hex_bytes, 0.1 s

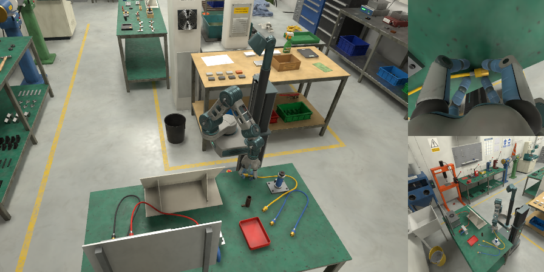R 312 1249 1089, -2 100 1, -46 -2 89, 45, tips 0 -32 157, 32 0 157, 0 32 158, -31 0 157. Base. Camera 1271, 2 66 75, 100 -4 0

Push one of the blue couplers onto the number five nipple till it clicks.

8018017D7800800800B8F800800800800800800800800800800800800800800800
